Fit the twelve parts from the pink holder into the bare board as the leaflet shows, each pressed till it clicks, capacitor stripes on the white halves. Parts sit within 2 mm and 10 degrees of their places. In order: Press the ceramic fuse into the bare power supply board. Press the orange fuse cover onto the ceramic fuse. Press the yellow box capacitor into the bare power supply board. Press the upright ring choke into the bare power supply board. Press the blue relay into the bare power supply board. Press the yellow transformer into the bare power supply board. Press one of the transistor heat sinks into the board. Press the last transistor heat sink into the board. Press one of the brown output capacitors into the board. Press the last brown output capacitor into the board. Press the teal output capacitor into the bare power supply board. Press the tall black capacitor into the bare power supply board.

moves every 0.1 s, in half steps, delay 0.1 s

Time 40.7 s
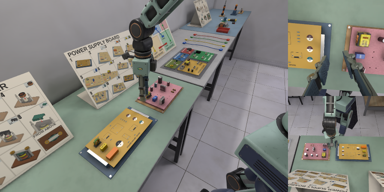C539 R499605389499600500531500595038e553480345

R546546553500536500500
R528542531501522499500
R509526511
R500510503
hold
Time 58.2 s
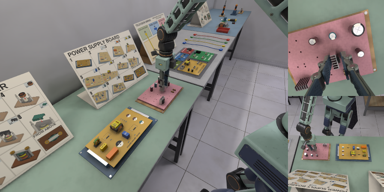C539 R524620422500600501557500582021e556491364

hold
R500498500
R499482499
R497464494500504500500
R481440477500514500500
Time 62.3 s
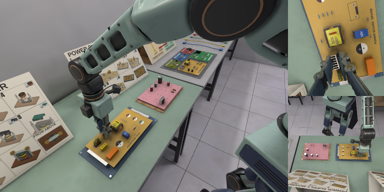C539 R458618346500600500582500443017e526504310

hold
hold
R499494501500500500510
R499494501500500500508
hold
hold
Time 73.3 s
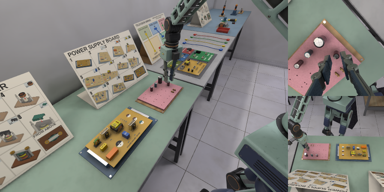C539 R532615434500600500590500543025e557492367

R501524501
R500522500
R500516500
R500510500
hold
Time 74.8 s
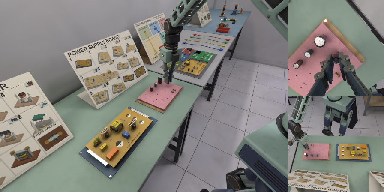C539 R531615432499600500589500546015e557493367

R445486438499454499500
R427490419500440500500
R420492410500432500500
R419494408500432500500
R419498408499432499500
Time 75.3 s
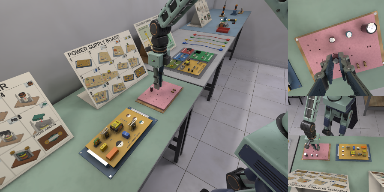C539 R513612413500600501555500584015e554487358

R417500407500430500500e474498463
R416502406499430501500e472502463
R418504406499432501500e473506470
R420506410500432500500
R427508419500438500500
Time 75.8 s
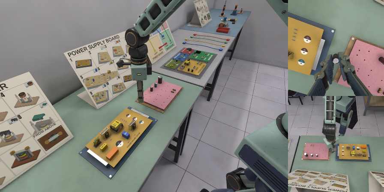C539 R490612388500600500493500600015e548487348

R438510429499448501500
R456512451499464501500
R475512474499478501500
R490508488
hold
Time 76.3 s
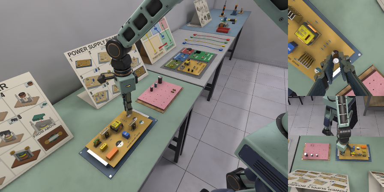C539 R478615374500600500457500590015e542491345

hold
hold
R499504499501500499500
R497506497
R496510499
R499512501
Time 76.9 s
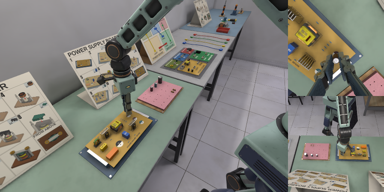C539 R478616373500600500457500590015e541492344

R501512501
R501510501
R500506500
hold
hold
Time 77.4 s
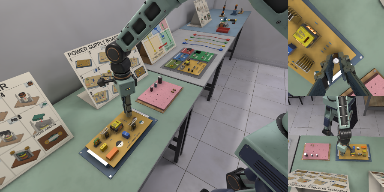C539 R478618374500600500457500591015e540493345

R500512500
R500518500
hold
R500516500
R499506501
R500496500
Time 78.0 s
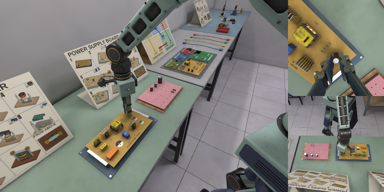C539 R478618374500600500458500591015e540493345

R500494500
hold
hold
R497494500500498500510
R499494501500498500508
R500496500500500500500
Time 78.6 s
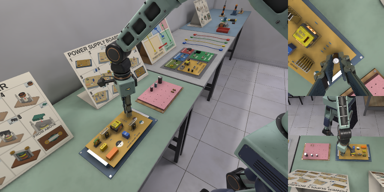C539 R477618374500600500457500590018e540493345

R501502499
R501492499
R501476499
R503458503500500500503
R506444508500502500500
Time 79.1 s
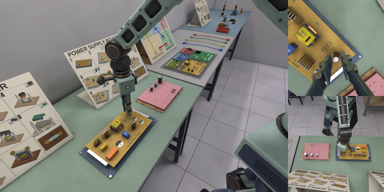C539 R477615374500600500457500590023e541491344

R520444532500506500500
R538460565500510500500
R556478595500514500500
R565492609500516500500
R571504615499518499500
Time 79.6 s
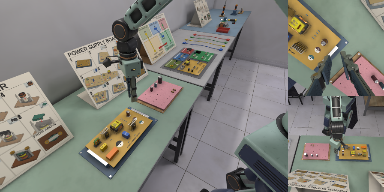C539 R485603386500600501463499593026e549485348

R570514616499518499500
R564526608500516500500
R561538600501516501500
R545542575501512501500
R526538543501506499500
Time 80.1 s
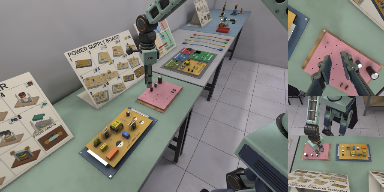C539 R504608416500600500479500598026e556491363

R511526518e490518507
R502512504
R500502500501500501500
hold
R500500500
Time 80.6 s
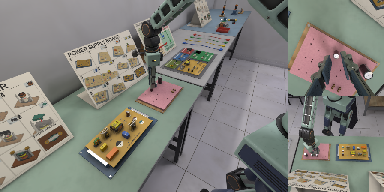C539 R507614422500600500482500598026e555495367

R499506499
R497516500
R497522500
R499524501
R499520501
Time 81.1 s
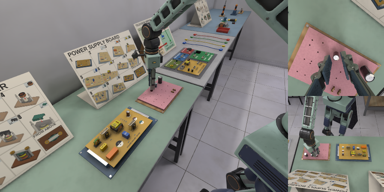C539 R507617422500600500482500598026e554496367

R500514500
R500506500
hold
R500500500500500500474
hold
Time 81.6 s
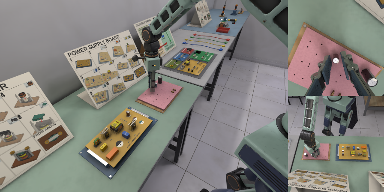C539 R507620422500600500482500598026e554498368

hold
hold
hold
hold
R500492500
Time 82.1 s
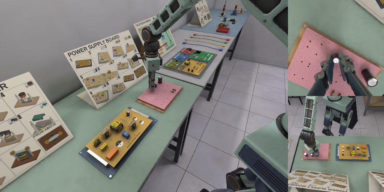C539 R507620422500600500482500598015e554498368

R499478499500502500500
R495458485500512500500
R487438464500530500500
R476434440500550500500
R470450421499564499500
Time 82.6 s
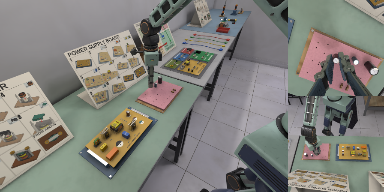C539 R505610417499600501497499600015e554492363

R465470411499574499500
R462486408499578499500
R464496409499578499500
R462500408499578499500
R464502407499578499500e472492428
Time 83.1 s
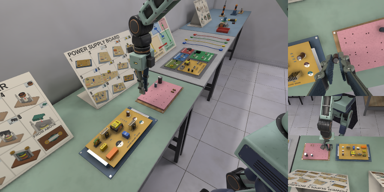C539 R496604395500600500556500583015e549484345

R465506408500576500500
R465520414500572500500
R470542426500564500500
R480552448499546499500
R488546472499524501500
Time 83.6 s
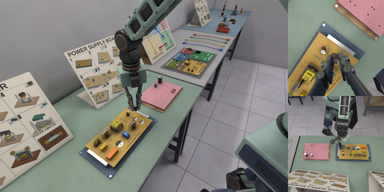C539 R486610371501600500597499525015e541485328

R495528490499508501500
hold
hold
hold
R500500500
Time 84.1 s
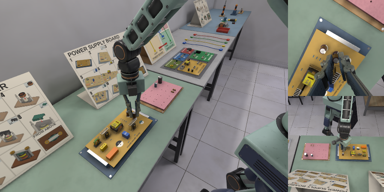C539 R485615368500600500598500519015e538488327

R500502500
R500506500
R500508500
R500510500
R501512501
R501512501
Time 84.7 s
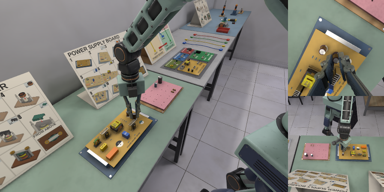C539 R485617368500600500598500519015e538489327

R500510500501502501500
hold
R500506500500500500500
hold
hold
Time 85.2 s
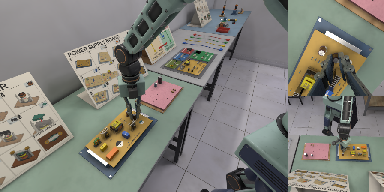C539 R486618368500600500598500518014e537489328

R500512500
R500518500
hold
hold
R500506500
R500496500
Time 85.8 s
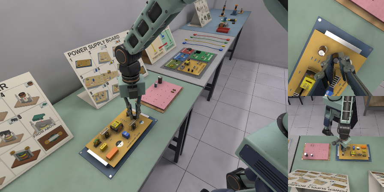C539 R486618368500600500598500518014e537489328

R500494500
hold
hold
R500494500500500500510
R500494500500500500508
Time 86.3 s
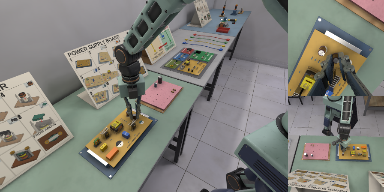C539 R486618368500600500598500518015e537489328

hold
hold
R500492500
R500476500
R501460501500500500503
